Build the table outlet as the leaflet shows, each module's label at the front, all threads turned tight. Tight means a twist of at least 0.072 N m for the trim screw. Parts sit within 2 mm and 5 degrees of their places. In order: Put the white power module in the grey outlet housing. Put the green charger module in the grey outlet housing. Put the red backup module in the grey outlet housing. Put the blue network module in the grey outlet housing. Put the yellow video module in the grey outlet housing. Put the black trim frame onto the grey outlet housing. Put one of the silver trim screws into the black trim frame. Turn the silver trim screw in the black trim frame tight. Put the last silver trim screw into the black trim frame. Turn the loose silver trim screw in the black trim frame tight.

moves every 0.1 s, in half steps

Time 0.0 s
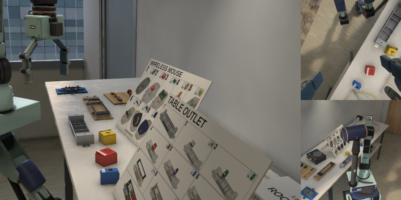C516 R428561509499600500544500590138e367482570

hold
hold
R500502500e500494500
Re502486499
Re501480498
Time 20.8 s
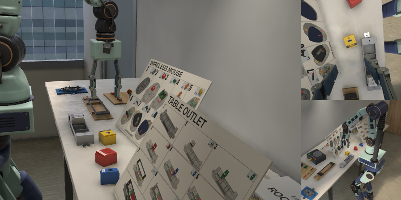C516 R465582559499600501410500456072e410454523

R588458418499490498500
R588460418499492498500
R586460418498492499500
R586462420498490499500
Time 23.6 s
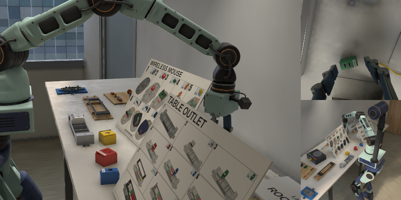C516 R553607495500600500436500423072e473502500

R500516500500502500500
R499532502
R501540502500502500500
R499534502
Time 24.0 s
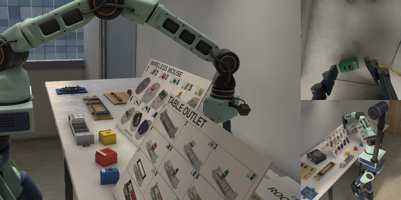C516 R553613495500600500435500424072e474505500

R500518500
R500506500
hold
R500500500500500500460
R500500500500500500460
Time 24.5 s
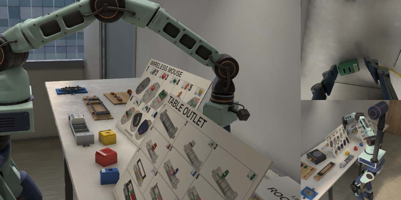C516 R553615495500600500435500424072e475506499

R500500500500500500460
R500500500500500500460
R500500500500500500460
R500500500500500500490
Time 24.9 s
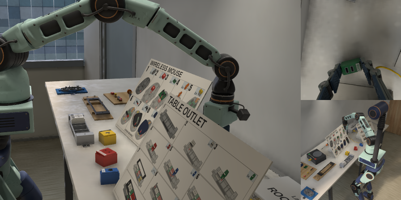C516 R553615495500600500435500424050e475506499

R500500500500500500490
R500500500500500500490
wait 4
R500470500
R500438500
R498414499
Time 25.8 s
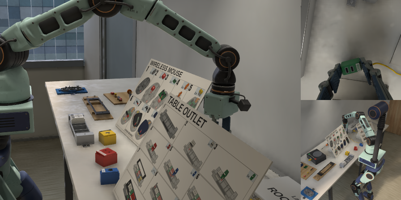C516 R553607495500600500435500424050e473503500

R494406498
R487396494502504501500
R478390490502510501500
R471384486499512502500
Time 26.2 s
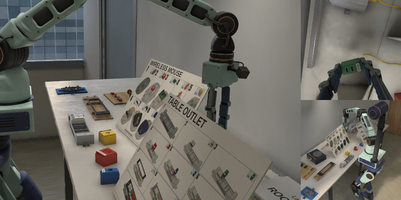C516 R549583493501600500431501427050e466491500

R471382486499512502500
R468382487501512502500
R465386491501512502500
R447410511499514502500
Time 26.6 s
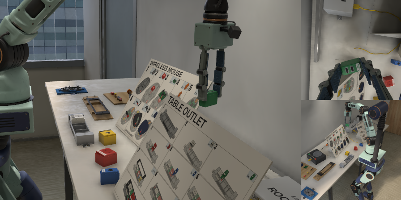C516 R543561491500600500426500433050e456480500

R430440537500514500500
R419486561500514500500
R419524576501514502500
R422548582501512502500
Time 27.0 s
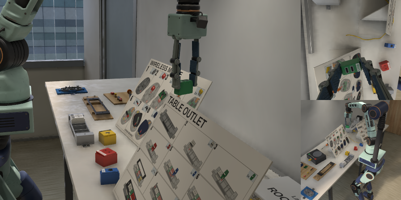C516 R524558505501600500418500442050e441467506

R422550581501510502500
R420546580502510501500
R422546581502512501500
R422548582499512502500
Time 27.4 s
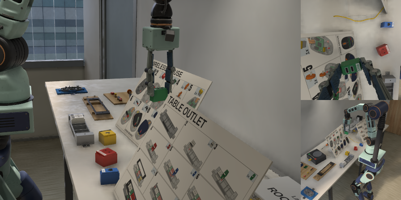C516 R509567520501600500414501448050e430460513

R422548581499512502500
R422550582502510501500
R420548582502510501500
R422548581501512502500
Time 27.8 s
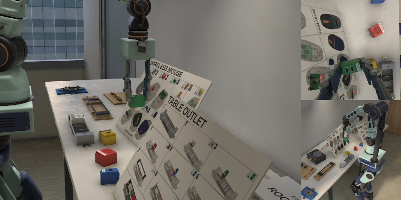C516 R492578538501600500410500455050e423458519

R422548581501512502500
R422548581502510501500
R422548581502510501500
R422548581502510501500
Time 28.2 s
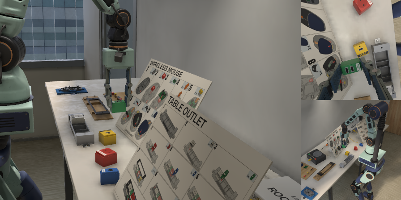C516 R473590557500600500407500464050e421457524

R426546575500510500500
R440536562499510502500
R457526544501508502500
R480512521
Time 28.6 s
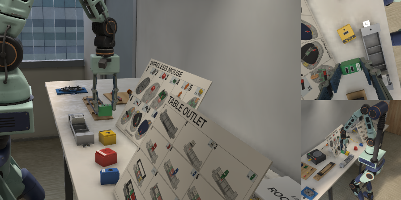C516 R461598569500600499405500470050e423459530

R492504506
hold
hold
B499501500
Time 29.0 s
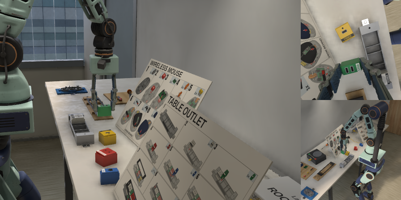C516 R461598569500600500405500470050e423459530

B493505501
B481513504
B469521506
B463526507
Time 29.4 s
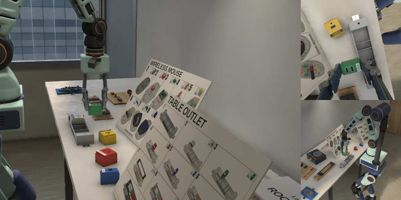C516 R449598573499600500405500469050e415459533

B463525507
B470521506
B481513504
hold
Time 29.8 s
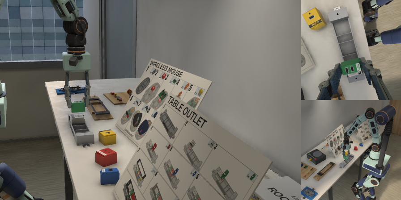C516 R435598578500600500405500467050e399459538

hold
hold
hold
hold
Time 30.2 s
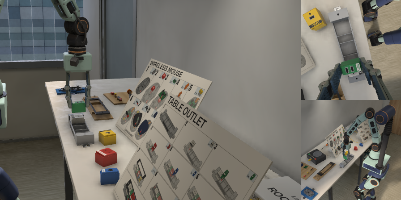C516 R436598578500600500405500467050e399459538

hold
R500512500
R499524502
R499528502
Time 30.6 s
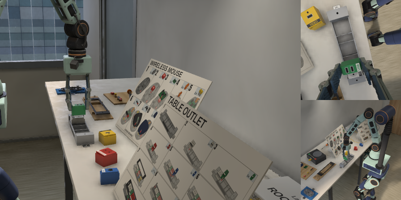C516 R436601578500600500405500467050e401460539

R499522502
R498512499
R500504500
hold
hold
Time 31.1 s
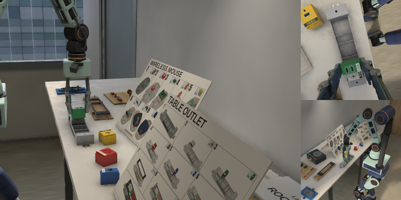C516 R435603578500600500405500467050e404461541

hold
R499510502
R499522502
R500528500
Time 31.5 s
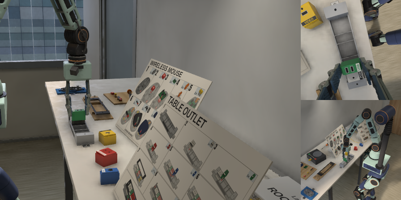C516 R435606579500600500405500467050e406462542

R501528498
R500526500
R500524500
R500514500
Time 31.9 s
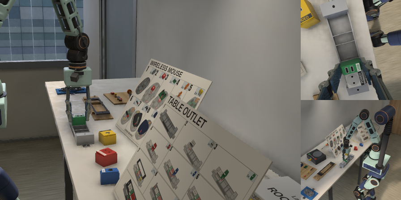C516 R435612579499600500405500467050e410465545

hold
hold
R500508500
R500516500
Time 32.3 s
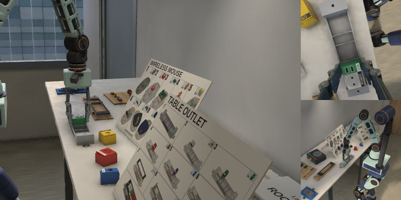C516 R435613579500600500405500467050e411465546

R500514500
R500508500500500500518
hold
hold
